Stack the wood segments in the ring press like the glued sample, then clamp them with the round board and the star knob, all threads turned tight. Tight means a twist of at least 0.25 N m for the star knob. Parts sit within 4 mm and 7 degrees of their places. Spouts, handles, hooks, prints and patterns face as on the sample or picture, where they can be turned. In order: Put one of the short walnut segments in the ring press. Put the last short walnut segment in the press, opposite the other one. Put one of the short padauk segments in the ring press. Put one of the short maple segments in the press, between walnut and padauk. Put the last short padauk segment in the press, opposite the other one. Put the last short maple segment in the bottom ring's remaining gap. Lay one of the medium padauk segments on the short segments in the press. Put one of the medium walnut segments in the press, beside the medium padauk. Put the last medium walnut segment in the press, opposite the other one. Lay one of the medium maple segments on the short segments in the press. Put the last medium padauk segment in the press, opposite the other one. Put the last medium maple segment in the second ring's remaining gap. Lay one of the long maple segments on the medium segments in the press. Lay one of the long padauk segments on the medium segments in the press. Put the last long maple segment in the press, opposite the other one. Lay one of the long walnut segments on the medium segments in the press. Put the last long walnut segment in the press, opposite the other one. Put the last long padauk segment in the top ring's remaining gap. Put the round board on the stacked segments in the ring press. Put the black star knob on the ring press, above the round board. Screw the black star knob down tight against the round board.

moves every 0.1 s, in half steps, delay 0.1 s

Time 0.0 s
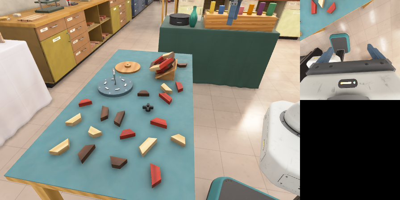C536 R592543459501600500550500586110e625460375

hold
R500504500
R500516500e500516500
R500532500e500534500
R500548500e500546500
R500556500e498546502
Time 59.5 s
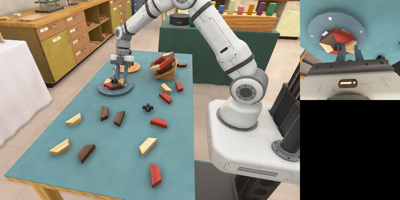C536 R466615455493591459598499482027e535513434

R502512500
hold
hold
hold
R502500500500500500510
R502500500500500500507
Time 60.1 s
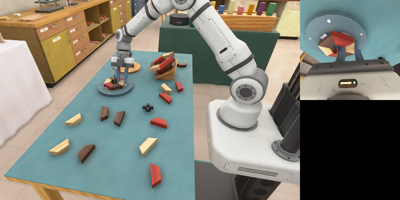C536 R466618455493591459598499482027e535513435

hold
hold
R500492498
R500480500
R503468490
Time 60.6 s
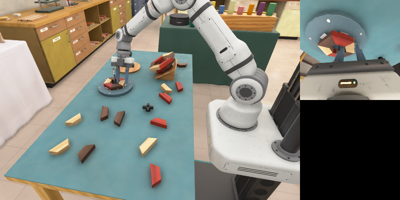C536 R466617454493591459598499482034e535513434

R508466475502500500500
R516468447504498500500
R526476420508494497500
R532484399510494497500
R533490393510494499500
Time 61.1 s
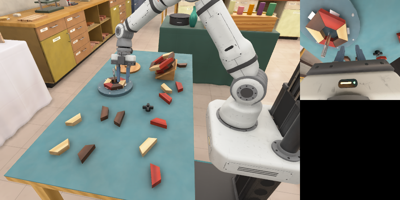C536 R470610442495592462599499484034e540505427

R533494393510494499500
R535498393510492497500
R535500391510494497500
R533500391510494499500
R533500393510494499500
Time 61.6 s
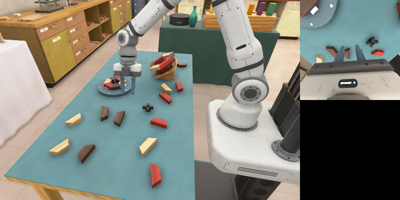C536 R479609414498596471599499489034e549495410

R533500393510494499500
R533502393510494499500
R535502391510492499500
R533504393510492499512
R533504393510494499500
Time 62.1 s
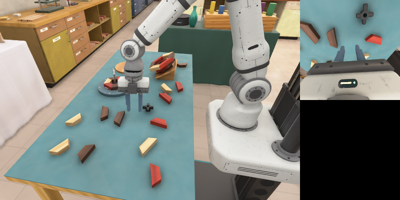C536 R488609386500598481600500496034e557490396

R533506393510494499500
R533506391510494499500
R533506391508494499500
R533506393508494499500
R533508393510494499500
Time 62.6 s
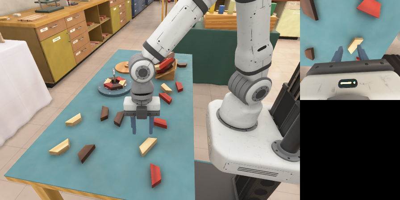C536 R497611358500600491600500501046e562489385

R531508393510494499500
R530510399508494499500
R527508412506494500500
R521508432506496500500
R514508455504498500500
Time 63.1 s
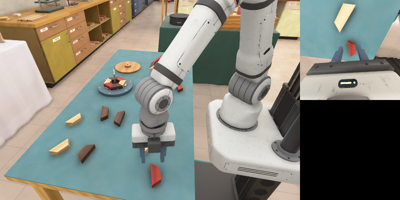C536 R505613333501600499600499506046e561491373

R508504475
R503502492
hold
hold
hold
R500512500
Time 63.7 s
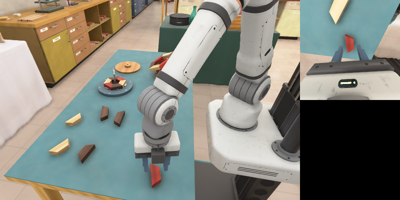C536 R506614328501600501600499507046e561492369

R500526500
R500536500
R500536500
R500528500
R500518500
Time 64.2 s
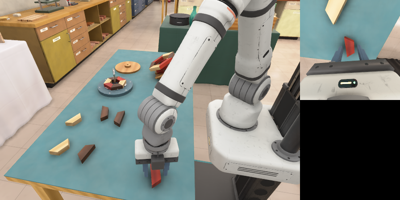C536 R506621328501600500600499507046e557494366

R500510500
hold
hold
R500498500500500500460
R500498500500500500460
R500498500500500500460
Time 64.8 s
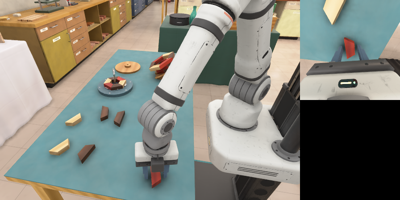C536 R506623328501600501600499507045e556495365

R500500500500500500460
hold
hold
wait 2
R500486500
R498472504
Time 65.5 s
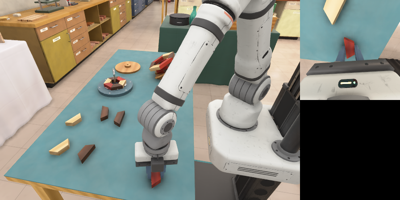C536 R506623328501600501600499507027e556495365

R494460521500508502500
R487458541500516500500
R477454568500526500500
R471454591500532500500
R468458603502536500500
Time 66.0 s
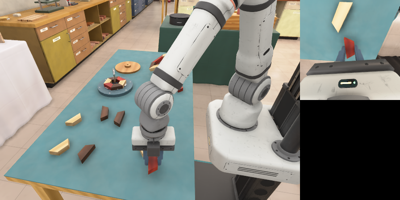C536 R503614336500600500600500497027e561491373

R466462605502538500500
R464466603502538500500
R464466605502540500500
R467468607502540500500
R467470607502540500500
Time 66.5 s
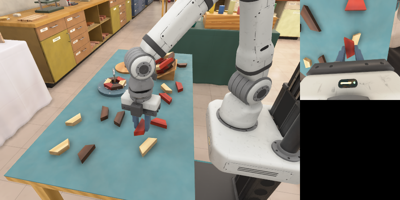C536 R495604363501600500593499463027e564488385

R465472607500538500500
R463474607502540500500
R463474607502540500500
R465476607502540500500
R465476607502540500500
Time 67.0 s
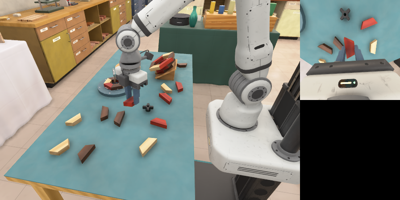C536 R485596390501600500574499433027e563488393

R465478609502540500500
R465482607502538502500
R465482607500538502500
R465484607500540500500
R465486607502540500500
